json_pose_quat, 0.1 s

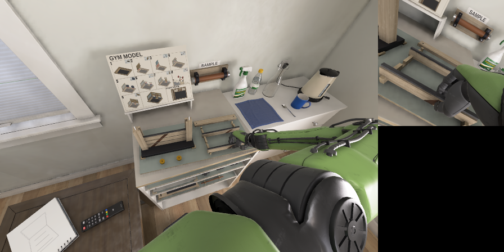R 317 -470 41, 4 12 -99, 94 -34 0, 8, tips 15 36 124, 23 60 125, 7 59 125, -10 40 62. Base. Head -33 52. Camera 113 -42 731, 52 -34 -79, -55 -84 0
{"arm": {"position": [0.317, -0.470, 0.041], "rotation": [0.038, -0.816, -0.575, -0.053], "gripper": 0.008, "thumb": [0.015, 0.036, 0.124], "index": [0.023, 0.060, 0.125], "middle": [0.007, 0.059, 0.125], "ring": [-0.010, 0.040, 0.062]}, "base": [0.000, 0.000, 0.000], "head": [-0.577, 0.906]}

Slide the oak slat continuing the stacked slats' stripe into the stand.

{"arm": {"position": [0.318, -0.470, 0.041], "rotation": [0.037, -0.815, -0.575, -0.053], "gripper": 0.000, "thumb": [0.016, 0.050, 0.120], "index": [0.022, 0.053, 0.123], "middle": [0.006, 0.053, 0.123], "ring": [-0.010, 0.040, 0.059]}}
